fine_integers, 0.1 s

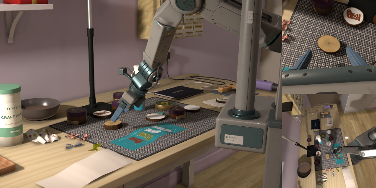R 160 622 64, 13 57 -81, 99 -8 11, 90. Camera -1199 56 516, 91 33 -25, 34 -94 1
16036,62245,6398,-19572,-18691,-7315,9011

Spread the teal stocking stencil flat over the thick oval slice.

15592,60683,6367,-19562,-19786,-7033,5908
